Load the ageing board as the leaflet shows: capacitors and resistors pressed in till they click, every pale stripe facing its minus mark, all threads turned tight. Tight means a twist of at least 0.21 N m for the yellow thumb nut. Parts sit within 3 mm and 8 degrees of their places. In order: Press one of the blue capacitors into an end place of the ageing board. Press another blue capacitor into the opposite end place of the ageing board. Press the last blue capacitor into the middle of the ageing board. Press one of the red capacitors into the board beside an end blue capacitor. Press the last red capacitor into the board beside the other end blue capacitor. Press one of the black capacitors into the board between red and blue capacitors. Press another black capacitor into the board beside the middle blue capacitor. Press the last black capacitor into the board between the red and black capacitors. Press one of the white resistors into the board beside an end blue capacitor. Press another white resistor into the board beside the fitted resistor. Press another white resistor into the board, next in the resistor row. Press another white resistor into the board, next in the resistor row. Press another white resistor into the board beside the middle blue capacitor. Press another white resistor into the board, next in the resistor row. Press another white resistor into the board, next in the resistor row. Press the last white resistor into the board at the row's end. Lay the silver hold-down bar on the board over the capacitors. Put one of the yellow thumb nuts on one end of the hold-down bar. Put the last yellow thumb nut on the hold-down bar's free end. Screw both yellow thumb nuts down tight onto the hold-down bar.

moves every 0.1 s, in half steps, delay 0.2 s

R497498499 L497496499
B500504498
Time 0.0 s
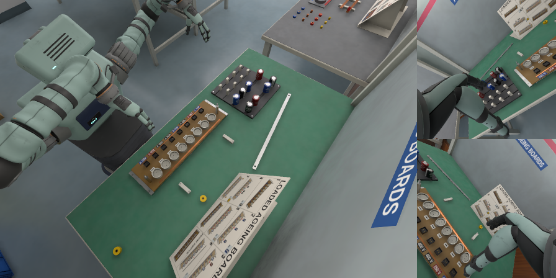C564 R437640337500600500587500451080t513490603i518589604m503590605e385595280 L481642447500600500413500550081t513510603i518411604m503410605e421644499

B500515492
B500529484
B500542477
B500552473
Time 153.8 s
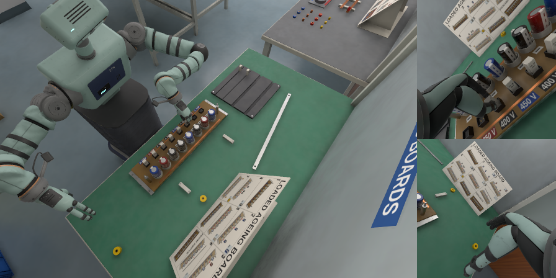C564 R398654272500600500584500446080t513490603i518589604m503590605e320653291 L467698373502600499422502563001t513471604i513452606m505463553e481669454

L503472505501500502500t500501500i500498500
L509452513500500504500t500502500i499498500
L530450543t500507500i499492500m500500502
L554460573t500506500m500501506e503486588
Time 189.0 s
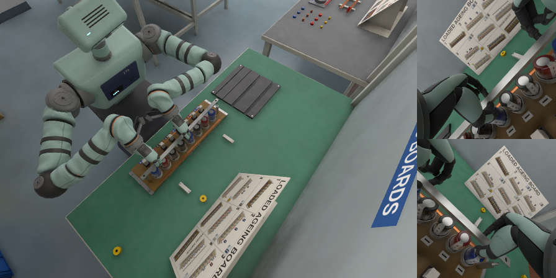C564 R443682317500600500577500436012t513521605i513556606m505537562e366658290 L467685346501600502422500563005t515474591i516451592m505462552e496652417

Rt500506500i501493500
Rt501504499i501495499
Rt501509497i502490496m500500498
Rt502515494i503484493m500500497
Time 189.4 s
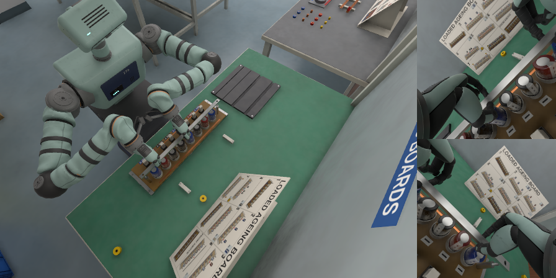C564 R443682317500600500577500436006t512525605i513551607m505537562e366658290 L467685346501600502423500563005t515474591i516451592m505462552e496652417

Rt502518494i503483493
Rm500500497
Ri502483493m500500497
hold
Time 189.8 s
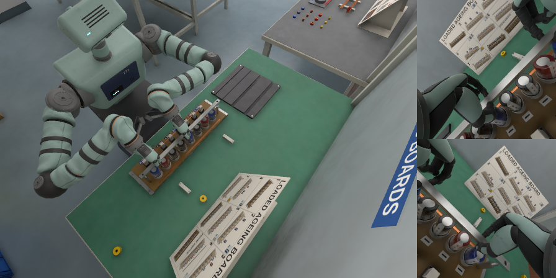C564 R443682317501600500577500436004t513526604i514549606m505537560e366658290 L467685346501600502423500563005t515474591i516451592m505462552e496652418

Rm500500497
R500498504 L499496503
R500502504 L499500503
R499506503m500500498 L499504503
R498506504 L499504503
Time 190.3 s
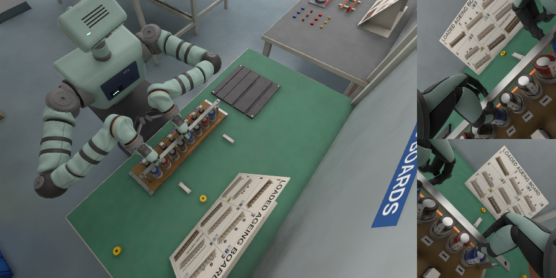C564 R443683317500600500577500436004t513526605i513549606m505537556e366659290 L467685346501600501422500563005t515474591i516451592m505462552e496652418

R498506504 L499504503
R499506503m500501498 L498506504
R499508503 L498508504
R499508503 L499508503
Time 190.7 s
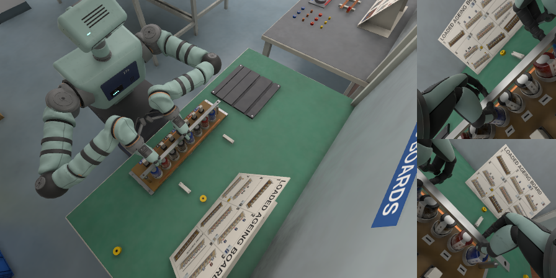C564 R443685317500600500577500436004t513526605i513549606m505537554e366660290 L467687346501600502423500563005t515474591i516451592m505462552e496654418

R499508503 L499508503
R499508503 L498506501
R499508503 L498506501e496518498
R499506503 L499508503e497520499
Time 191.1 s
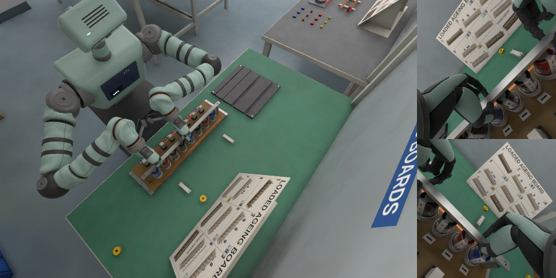C564 R443688317500600500577500436004t513526605i513549606m505538553e365662290 L467690346501600502423500563005t515474591i516451592m505462552e496656418

R499506503 L499508503e497516499
R499504503 L499504503
R498500504
R498498504
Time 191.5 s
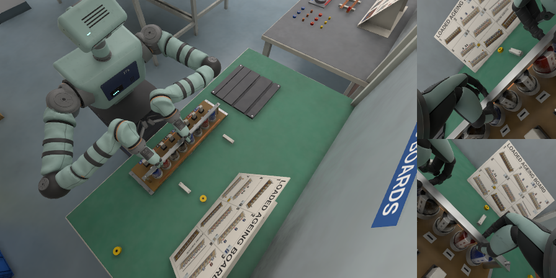C564 R443690317500600500577500436004t513526605i513549606m505538553e365664291 L467692346501600502422500563005t515474591i516451592m505462552e496658418

hold
Ri503484494 Lt504483491i503517488
Rt501508498i501492498 L499496503502500499500t502491496i501509495
Rt500499500i499500500 Lt500501500i501500500
Ri500501500 Li500499500
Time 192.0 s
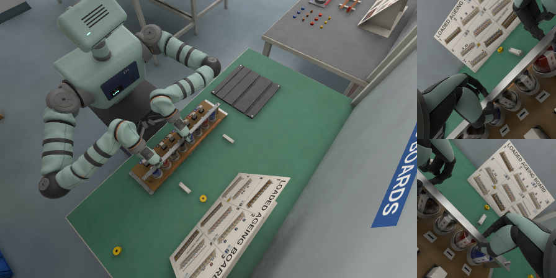C564 R443690317501600500577500436004t513526605i514549606m505538553e365664291 L467692346501600502423500563006t515474591i516451592m505462552e495659418

Rt500498500i500501500 Lt500502500i500498500
Rt500498500i500502500 L498498501t500502500i500498500
Rt500497500i499503499 Lt500504500i500496500
Rt500492500i499510499m500500502 Lt499509499i499490499m500501504
Rt500488500i500513500m500499506 Lt498506499i498491499m500501505
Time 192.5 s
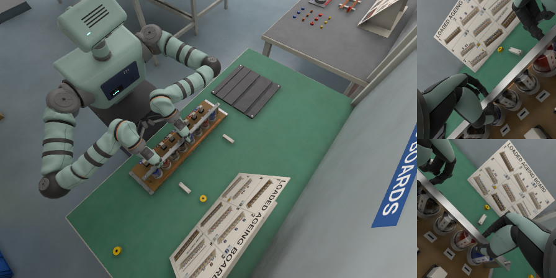C564 R443690317501600500577500436008t513524605i513552606m505538553e365664291 L467692346502600502423500563009t515477591i516449593m505462552e495658418

Rt500492500i500511500m500499504 Lt499502499i498494499m500500505
Rm500499506 Lm500500505
Rm500500505 L499496503m500500505
hold
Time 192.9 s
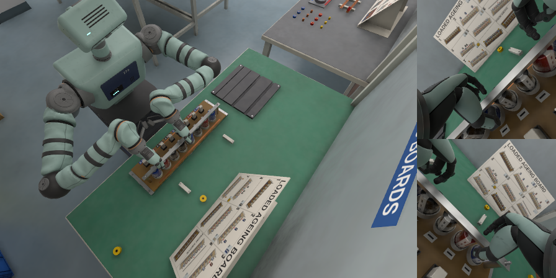C564 R443690317500600500577500436023t513514605i513564606m505537557e365664291 L467693346502600502423500563020t514484590i514439592m505463557e495658418

hold
Rm500500501 Lm500500501
R499486503 L499484503498500501500
R499468503 L499464503495500503500
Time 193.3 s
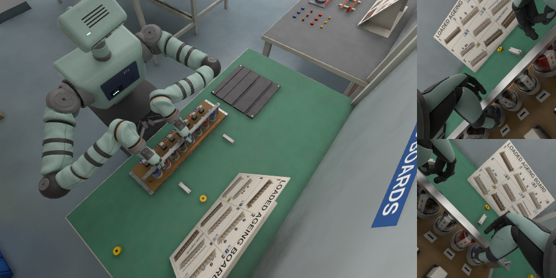C564 R443690317501600500577500436025t512513605i513566605m505537562e365664291 L467692346502600502423500563019t514482590i514439591m505463562e495658418

R499448503 L498444504
R499430503501502502500 L498426504
R499444503 L498436501
L499468503e498490497
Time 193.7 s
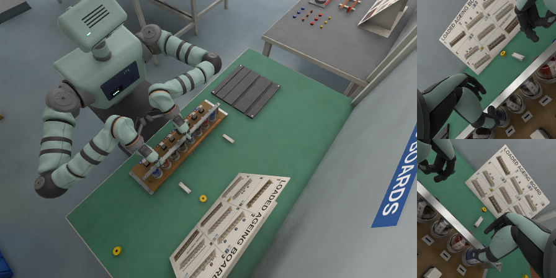C564 R443682317500600500577500436025t513513605i513566605m505537562e366659290 L467684346500600500423500563019t514482590i514439591m505463562e496654418

R501498502
hold
hold
R498496504
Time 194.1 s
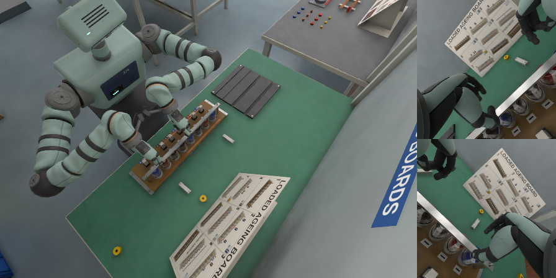C564 R443678317500600501576501435025t513513605i513566605m505537562e367654290 L467678346500600500423500563019t514482590i514439591m505463562e496648418

hold
hold
hold
Rt500497501i501504501m500500505
Rt500489500i503511501m499502519
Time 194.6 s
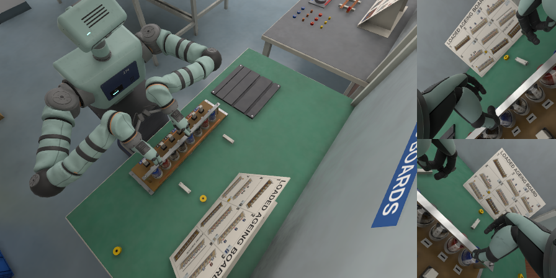C564 R443678317500600500576501435025t513513605i513566605m505537562e367654290 L467678346500600500423500563019t514482590i514439591m505463562e496648418

Rt500482500i505519500m499527538
Rt500480498i506518498m500549536
Rm501549522
Ri503505499m501528505
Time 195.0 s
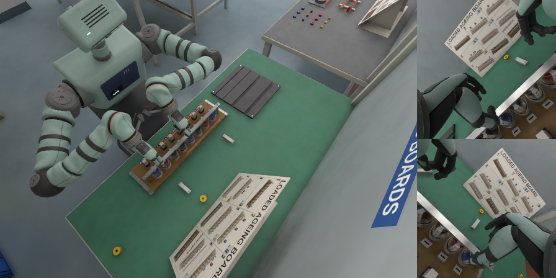C564 R443678317500600500576501435052t512500606i516581606m504548593e367654290 L467678346500600500423500563019t514482590i514439591m505463562e496648418

Rm501512500
hold
B499499500
B491494500
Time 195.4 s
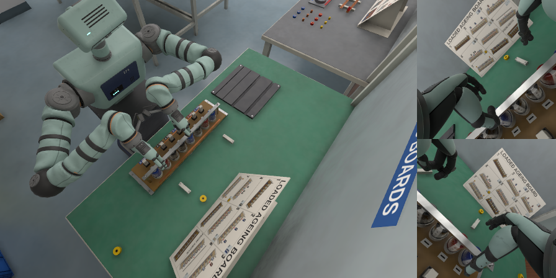C564 R443678317500600500576501435080t512490603i520588604m505588605e367654290 L467678346500600500423500563019t514482590i514439591m505463562e496648418

L497496502 B478486499
B467479499
B462477499
R491494501 B465478499
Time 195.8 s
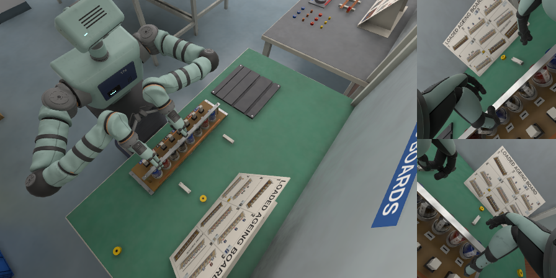C564 R437678318499600500576501435080t512490603i520589604m506589605e361654290 L461679347500600500423500563019t514482590i514439591m505463562e491648418

B475484499
B489493499
hold
R511500502498498501500
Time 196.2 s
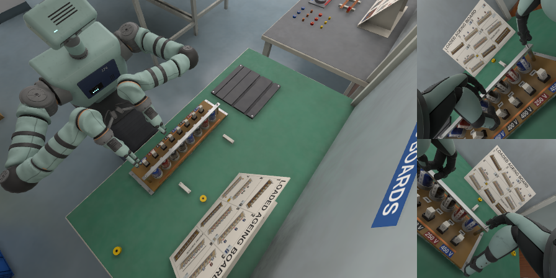C564 R418677320501600500576500435080t512490603i520589604m506589605e344654293 L442677349501600500423501564019t514482590i514439591m505463562e474648420

Re498508501
hold
hold
hold
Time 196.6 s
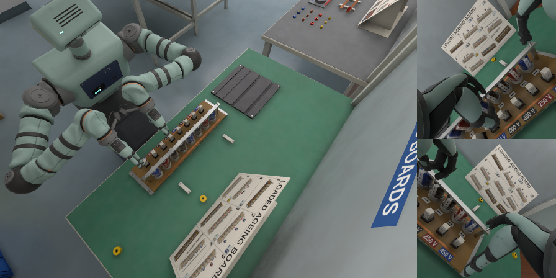C564 R420678320500600500576500435080t512490603i520589604m506589605e344655293 L445678349500600500423500564019t514482590i514439591m505463562e473648420

hold
hold
hold
R493498478500498500500t500502501i500494501m500498500
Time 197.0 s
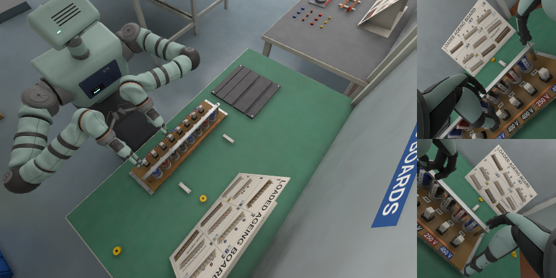C564 R420678320500600500576500435080t512490603i520589604m506589605e344655293 L444678349500600500423500564019t514482590i514439591m505463562e473648420

R490502449500496500500t500508501i500488501m500492500
R487510418499490498500t500511501i500486501m500489500
R485516393499486498500t500511501i500488500m500489500
R481520381500480500500t500509501i500488500m500488500e442552507
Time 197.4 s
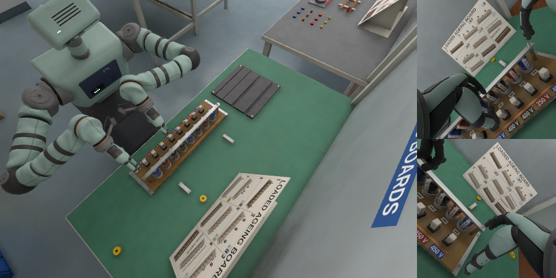C564 R419679312500600500578500437076t512493604i520580605m506584605e339657292 L444678349500600500423500564019t514482590i514439591m505463562e473648420

R481522376500472500500t500506499i500496500m500488500
R482524373497466499500t500503498i500495500m500490500
R480524374497464499500t500506499i500497500m500495500
R480526374497466499500t500499500i500498500
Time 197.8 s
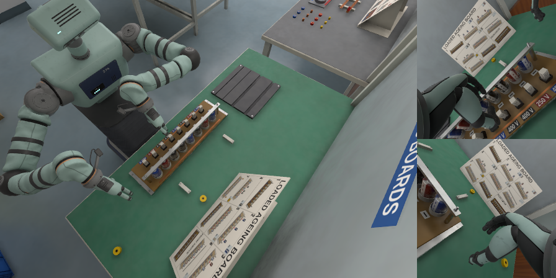C564 R415684285500600501588501453051t512505605i520569605m506570606e326666294 L444678349500600500423500564019t514482590i514439591m505463562e473648420

R482528378497470499500t500506500i500495500m500496499
R484530381497476499500t500504500i500499500m500499500
R486532392497484499500t500504500
R489532421497490499500i500500499m499500500
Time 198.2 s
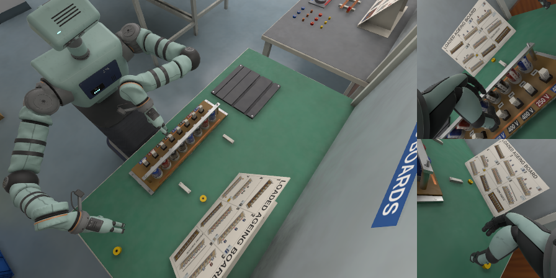C564 R410691257500600501597500476043t512509605i520565606m506565605e327671295 L444678349500600500423500564019t514482590i514439591m505463562e473648420

R494528451497494499500t500502500i500501500m500501500
R497516478
R501502497
hold
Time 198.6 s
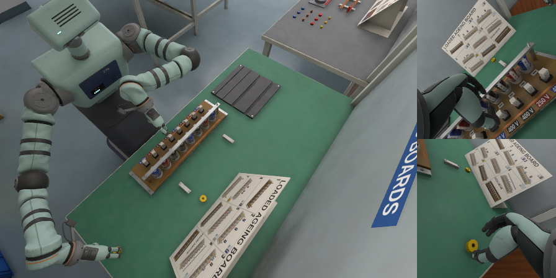C564 R408698240500600501599500483041t512512605i520565605m505565605e337671295 L444678349500600500423500564019t514482590i514439591m505463562e473648420

hold
hold
hold
R502514503
R502530503
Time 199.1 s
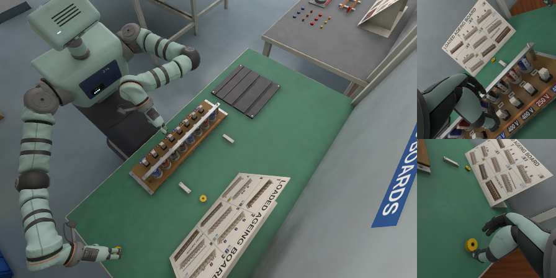C564 R408698240500600500598500483040t512513605i520566605m505566605e337671295 L444678349500600500423500564019t514482590i514439591m505463562e473648420

R501536502
R499534503
R501524504
R501510504
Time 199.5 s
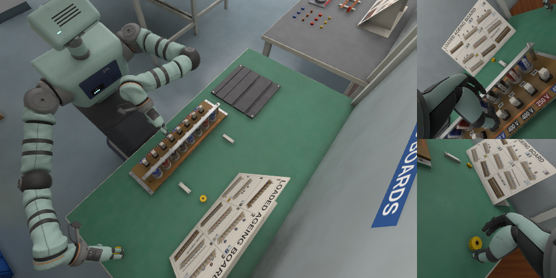C564 R409704240500600500599500483040t512513605i520566605m505566605e338673295 L444678349500600500423500564019t514482590i514439591m505463562e473648420

R499502503
hold
hold
hold
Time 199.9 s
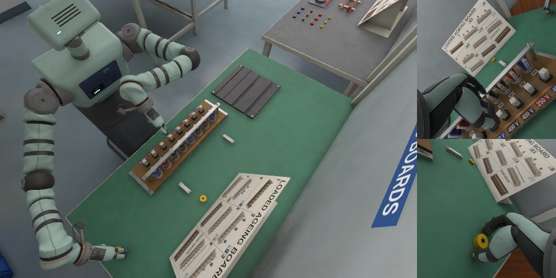C564 R409709240500600500598500483040t512513605i520566605m505566605e338675296 L444678349500600500423500564019t514482590i514439591m505463562e473648420

Rt500505500i500495500m500495500
hold
Rt500505500i500495500m500495500
Rt500505500i500494500m500495500
Rt500505500i500494500m500495500
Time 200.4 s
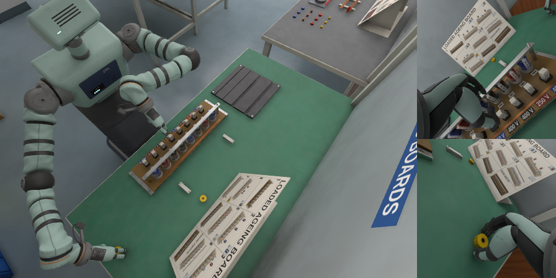C564 R409709240500600500598500483032t513516605i520562605m505562605e338675296 L444678349500600500423500564019t514482590i514439591m505463562e473648420

Rt500505500i500494500m500495500
Rt500505500i500494500m500495500
Rt500500499i500499500m500495500
Rt501505499i499497499m500499499
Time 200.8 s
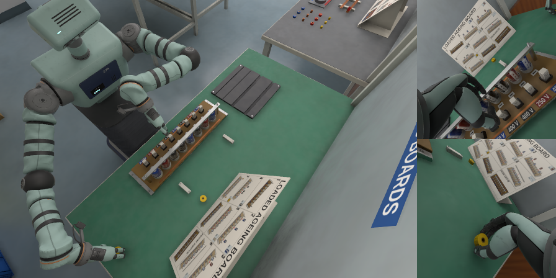C564 R409709240500600500598500483023t512520605i520556606m505556606e338675296 L444678349500600500423500564019t514482590i514439591m505463562e473648420

Rt501511497i499495498m500497498
Rt501513497
hold
R500482507500498500500i499494499m500496499
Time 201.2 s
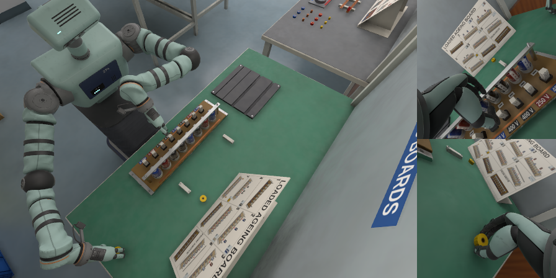C564 R409709240500600500598500483022t513521604i520555606m506555605e338675296 L444678349500600500423500564019t514482590i514439591m505463562e473648420

R500458512500496500500t501510498
R509438532500488500500
R524428566500474500500
R534430592500458500500
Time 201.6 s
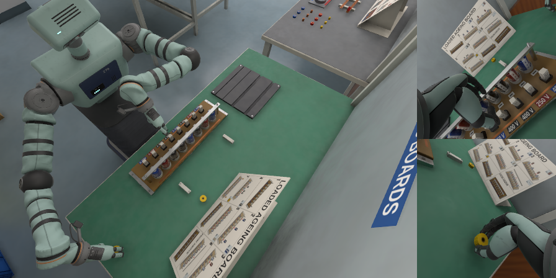C564 R409703241500600500599500485021t512521604i520556606m506555605e338674296 L444678349500600500423500564019t514482590i514439591m505463562e473648420

R539440606500442500500t501512497i499493498m499495498
R538448609501430502500t501514497i499492498m499494498
R536456603503424501500t502514496
R538460602503422501500i499492497
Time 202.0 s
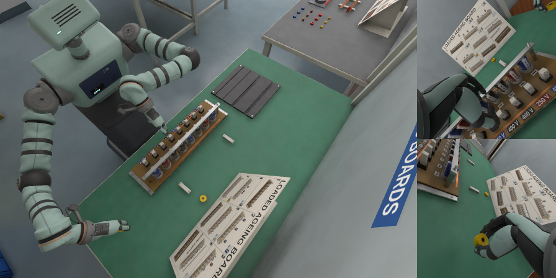C564 R417690261500600499598500521021t512521604i520556606m505555605e339671295 L444678349500600500423500564019t514482590i514439591m505463562e473648420

R539460606503422501500
R540462612502430499500
R542466616502444499500
R536478603501460502500e556496520
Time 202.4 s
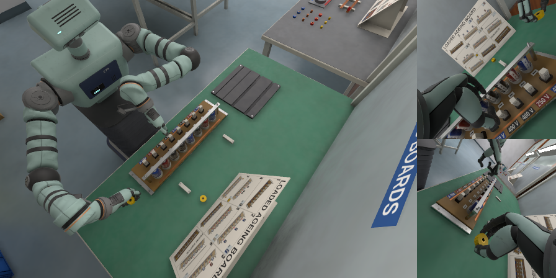C564 R425682283500600499571500571020t513522604i520556605m505555605e350667296 L444678349500600500423500564019t514482590i514439591m505463562e473648420

R527494578501476502500
R517502548502488499500
R507502522
R500498507
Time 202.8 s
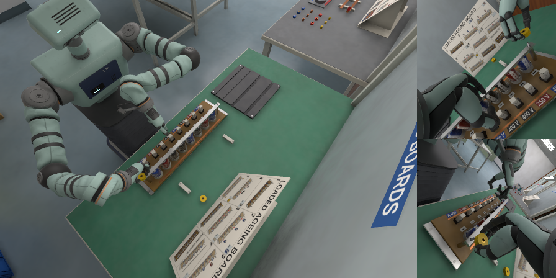C564 R432679302500600499550501586020t513522604i520556605m505555605e360665299 L444678349500600500423500564019t514482590i514439591m505463562e473648420

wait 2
Lt500500501i500499502m500500501
Lt500504507i500493508m499500510
Rt500514497 Lt501514513i501483513m499488529
Lt501523512i504477510m499469539
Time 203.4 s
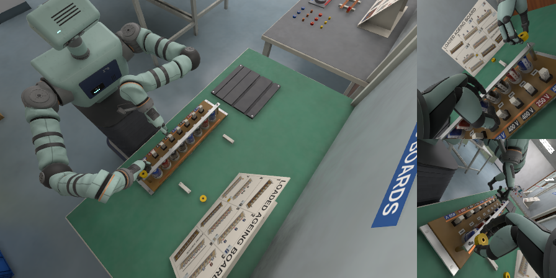C564 R433679304500600500550500587020t513522604i520556605m505555605e361666299 L444678349500600500423500564019t514482590i514439592m505463562e473648420

Lt501524506i506483505m501451532
Lt498515501i504492501m501463515
Li503496499m501477502
Lm501489499
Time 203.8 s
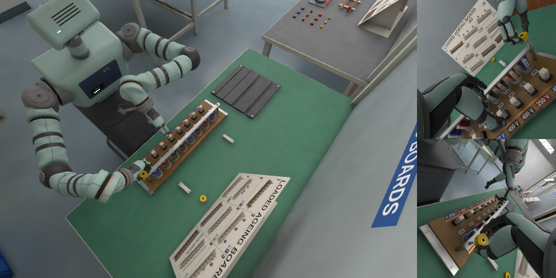C564 R433680304500600500550500587020t512522605i520555605m505555605e361666299 L444678349500600500423500564066t515504604i517415605m504436603e473648420

Lt499501500
Lm500496500 B502502496
B510508484
B520517469
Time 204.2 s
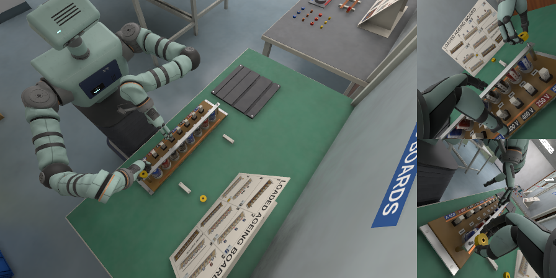C564 R433680304500600500550500587020t512522605i520555605m505555605e360666299 L444678349500600500423500564081t513510603i520414605m506412605e473648420

B530525454
B538530442
B543534435
B544535433
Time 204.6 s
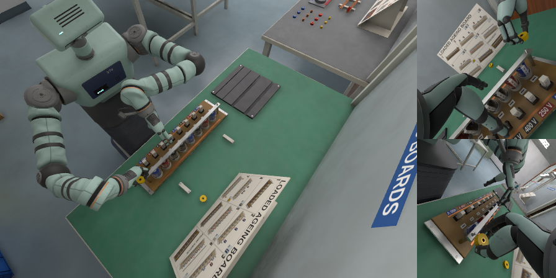C564 R431679297500600500557500582020t512522605i520555605m505555605e360666299 L446678340501600500429500570081t513511603i520414605m505410605e482649409

B543534435
Rt502514496m500494497 B539531441
B531525452
B522518465
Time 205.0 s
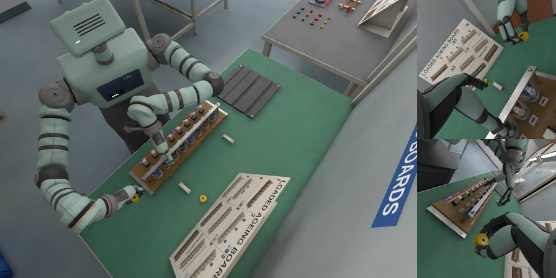C564 R427680280500600500572500569020t512522605i520555605m505555605e356666297 L451678320500600500444500583081t513511603i520414605m505410605e499648380

B511510482
hold
hold
hold
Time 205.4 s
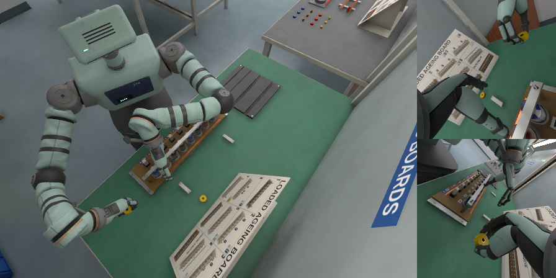C564 R424680272500600500579500561020t512522605i520555605m505555605e354666296 L452678309500600500454500589081t513511603i520414605m505410605e506647364

hold
hold
hold
hold
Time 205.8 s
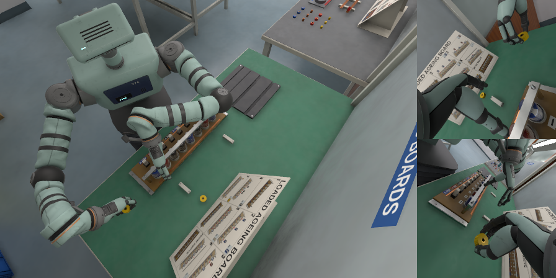C564 R423679272500600500580500561020t512522605i520555605m505555605e355666296 L451678310501600500454500589081t513511603i520414605m505410605e505648364

hold
hold
L505496503t500497501i500499500m500501500
L530492508t500489501i500504500m500506500
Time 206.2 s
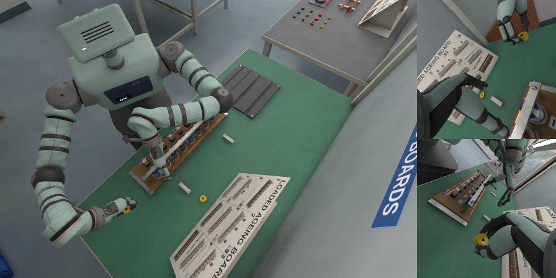C564 R423679272500600500579500561020t512522605i520555605m505555605e355666296 L451678310500600500454500589081t513511603i520414605m505410605e506648364

L562486512499500502500t500484501i500510500m500512500
L591482518499498504500i500510500m500512500e560524557
L613480523500496507500t500489500i500510500m500512500e566530573
L624478523498494511500t500488500i500510500m500512500e566532585
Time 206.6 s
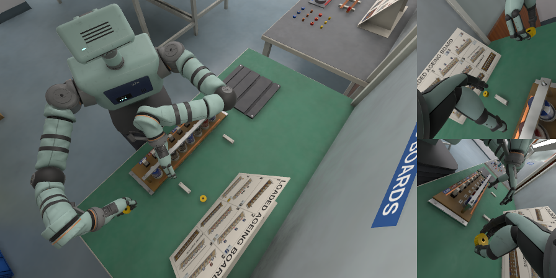C564 R423680272500600500579500561020t512522605i520555605m505555605e355666296 L458677311500600500454500589071t513501605i520419606m505416605e511649368

L628476521496490514500t500493500i500510500m500512500e558530590
L631480520494488520500t500495500i500510500m500511500e548528590
L631482520495486525500t500497500i500505500m500505500e537526588
L632482519494482530500t500497500i500503500m500504500e527526578
